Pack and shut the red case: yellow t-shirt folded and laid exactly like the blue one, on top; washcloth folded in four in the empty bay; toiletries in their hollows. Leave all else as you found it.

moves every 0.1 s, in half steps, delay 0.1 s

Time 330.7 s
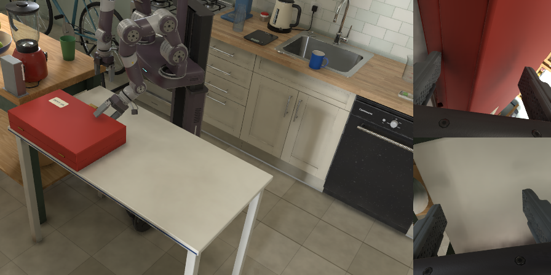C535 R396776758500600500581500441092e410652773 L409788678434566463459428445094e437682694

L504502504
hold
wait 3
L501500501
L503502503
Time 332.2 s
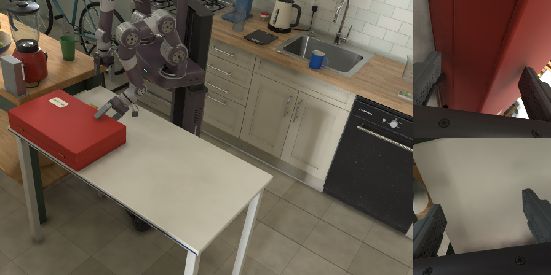C535 R396776758500600500581500441092e410652773 L409791679434565463459428444094e436686694

L503508503501500499500
L503512503
L503514503
hold
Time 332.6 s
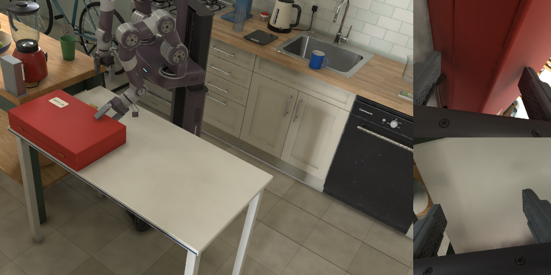C535 R396776758500600500581500441092e410652773 L409791679433564462460426445094e436687694

L500500500500500500500
hold
hold
hold
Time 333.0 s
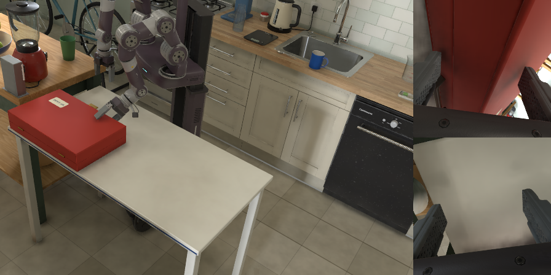C535 R396776758500600500581500441092e410652773 L409792679432562461461425447094e435688695

hold
hold
L510486507504500496500
L518472513509500495500
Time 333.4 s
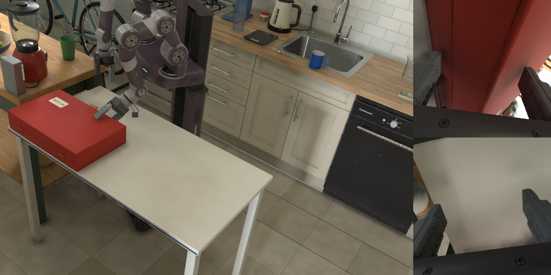C535 R396776758500600500581500441092e410652773 L409792679433563462461425446094e436688695

L524464516510500493500
L527464513510500490500
L531466506512498486500
L535468502513494482500
